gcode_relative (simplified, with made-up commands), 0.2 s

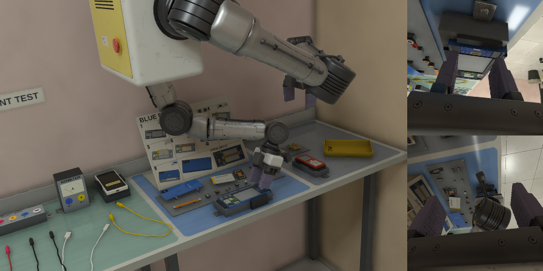R 509 3 293, 0 0 -100, 0 -100 0, 94. L 317 -19 62, -44 1 -90, -2 -100 0, 46. Camera -379 -1037 721, 42 83 -36, 87 -48 -10

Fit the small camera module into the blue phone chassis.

T2 G91 G1 X-1.7 Y6.7 Z4.5 A-0.2 B-2.7 C-9.4 S30.1
